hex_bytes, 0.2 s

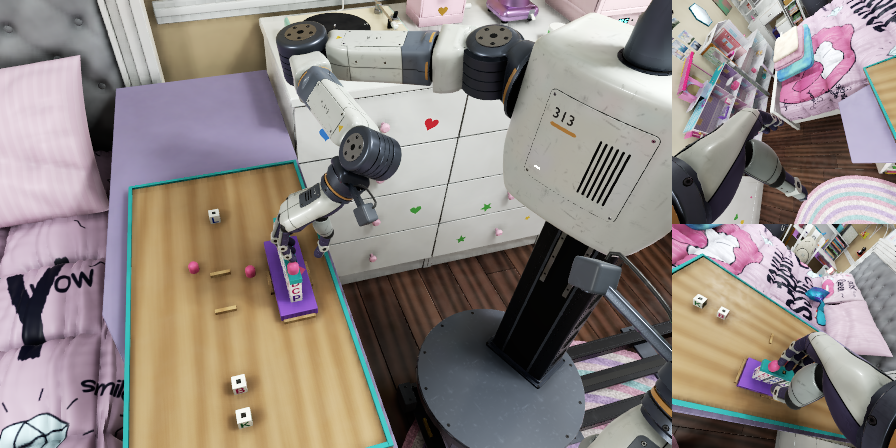R -48 653 564, 0 100 0, -100 0 -10, 30, tips 15 24 124, 21 69 126, 4 69 125, -13 69 121, -28 71 109. L 178 453 105, 0 100 0, 77 0 64, 96, tips 15 12 123, 21 -106 124, 4 -106 125, -13 -107 122, -28 -104 102. Base. Camera 1546, 1 72 70, 100 -1 0

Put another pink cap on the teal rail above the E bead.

76E8EB7CD8007FF8399357FF7BC80D8008427FF80084F8018008598007FF857800800800800800800800000800800800800800800800800800800800800800800800800800800
